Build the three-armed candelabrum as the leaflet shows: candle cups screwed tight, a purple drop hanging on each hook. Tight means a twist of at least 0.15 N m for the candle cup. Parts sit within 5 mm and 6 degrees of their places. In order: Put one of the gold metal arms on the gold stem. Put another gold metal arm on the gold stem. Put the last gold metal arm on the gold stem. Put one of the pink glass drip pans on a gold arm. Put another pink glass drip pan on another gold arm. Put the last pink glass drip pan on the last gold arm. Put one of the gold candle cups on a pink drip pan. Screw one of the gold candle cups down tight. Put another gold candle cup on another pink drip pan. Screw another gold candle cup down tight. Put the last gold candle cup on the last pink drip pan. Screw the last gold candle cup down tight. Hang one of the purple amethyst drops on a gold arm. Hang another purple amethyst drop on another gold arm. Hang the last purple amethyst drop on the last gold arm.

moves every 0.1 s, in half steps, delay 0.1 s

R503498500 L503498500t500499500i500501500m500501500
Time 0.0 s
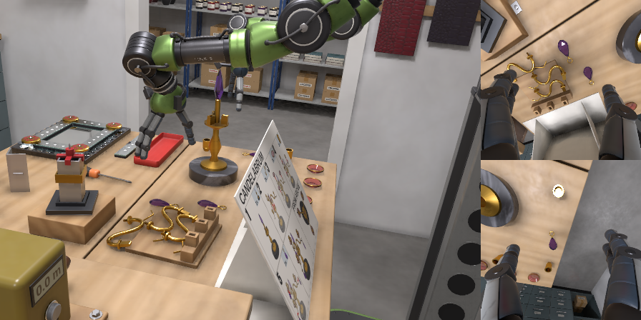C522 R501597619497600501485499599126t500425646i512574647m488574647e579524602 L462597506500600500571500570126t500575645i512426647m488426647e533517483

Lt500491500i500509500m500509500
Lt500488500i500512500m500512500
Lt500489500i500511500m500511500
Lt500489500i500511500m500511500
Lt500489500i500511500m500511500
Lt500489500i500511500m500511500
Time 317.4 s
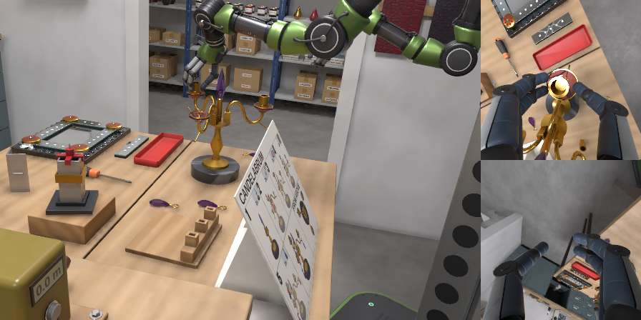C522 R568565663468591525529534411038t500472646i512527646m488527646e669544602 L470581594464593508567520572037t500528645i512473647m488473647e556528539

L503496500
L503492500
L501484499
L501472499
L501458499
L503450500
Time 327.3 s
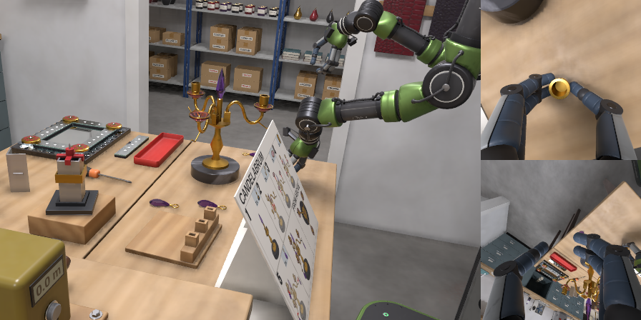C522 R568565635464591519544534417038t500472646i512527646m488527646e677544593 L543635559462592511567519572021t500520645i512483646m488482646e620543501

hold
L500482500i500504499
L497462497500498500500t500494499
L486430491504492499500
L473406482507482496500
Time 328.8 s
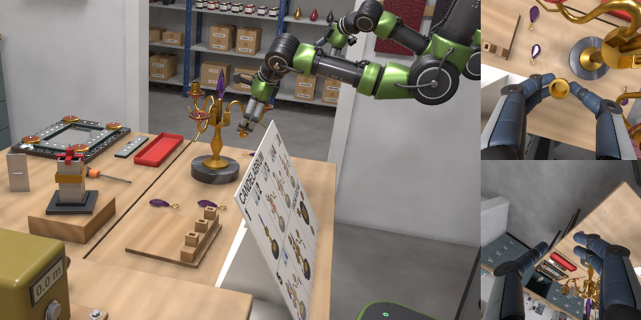C522 R568565635464591519544534417038t500472646i512527646m488527646e677544593 L505588544469595493486502599020t500520645i512483646m488482647e607541503

L402384502485426492500
L404394503482430489500
L412428498484444491500
L428464492488460492500
L458490489
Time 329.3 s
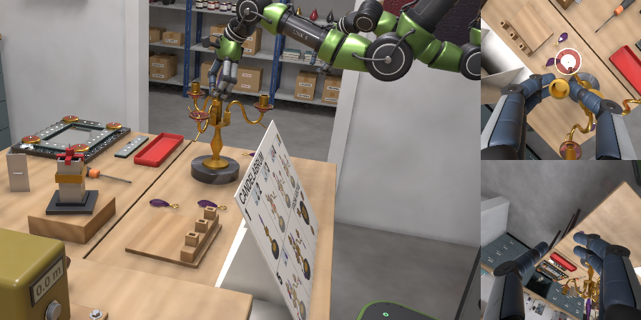C522 R568565635464591519544534417038t500472646i512527646m488527646e678544593 L485570543483594472445515582020t500520645i512483646m488482647e584531514

L481496490497490500500
L499498496
hold
hold
L501498501
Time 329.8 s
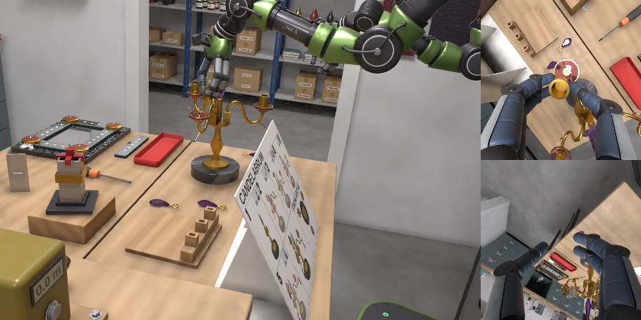C522 R568565635464591519544535417038t500472646i512527646m488527646e678544593 L483570542485594470441516579020t500520645i512483646m488482647e581529514

hold
hold
hold
hold
L497504494
L488512489503500500500
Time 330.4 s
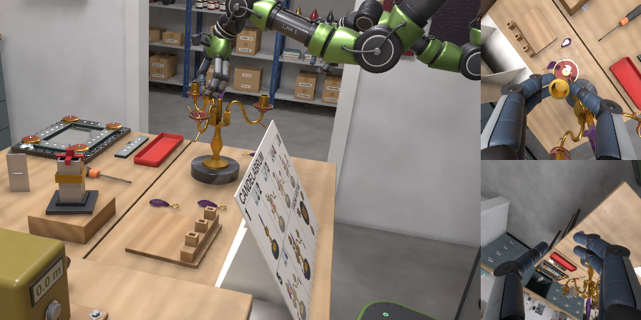C522 R568565635464591519544534417038t500472646i512527646m488527646e678544593 L482570542485594470441516579020t500520645i512483646m488482647e581529514

L478520485
L475524485503500500500
L479524486503500500500
L489522491
L496516496
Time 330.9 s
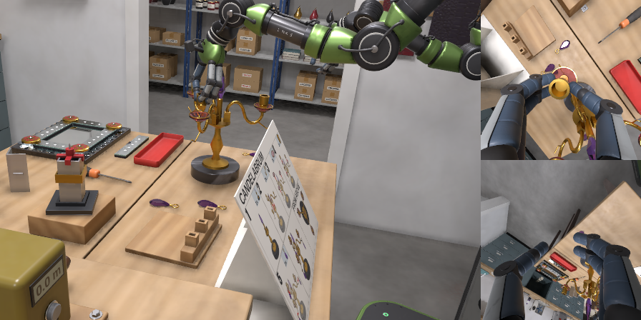C522 R568565635464591519544534417038t500472646i512527646m488527646e678544593 L478575539485595471441515580020t500520645i512483646m488482647e578528513

L501510499
hold
hold
hold
L503498500
L504500502
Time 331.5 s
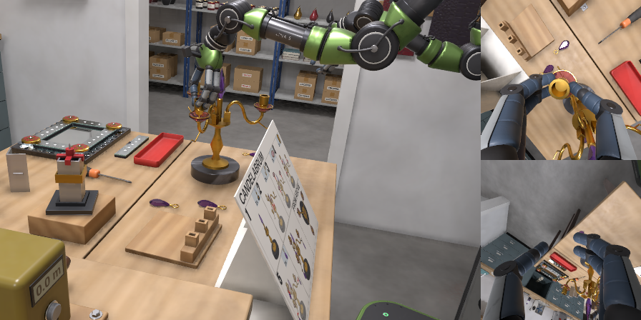C522 R568565635464591519544534417038t500472646i512527646m488527646e678544593 L477577539485595472441514580020t500520645i512483646m488482647e578528513

L504504502
L504506502
L503510500
L503510500
L503510500
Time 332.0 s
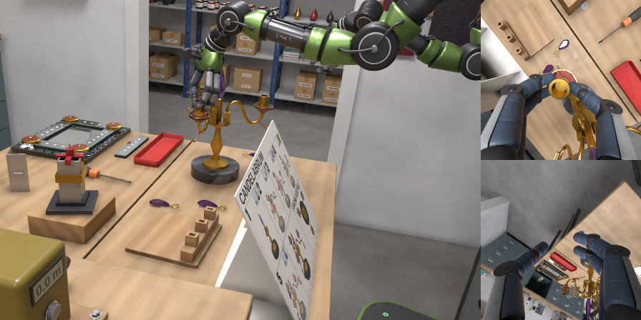C522 R568565635464591519544534417038t500472646i512527646m488527646e678544593 L477579539485595472441514580020t500520645i512483646m488482647e578528513

L503506500
L503498500
hold
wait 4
L504498502499504501500
L505498503494522503500
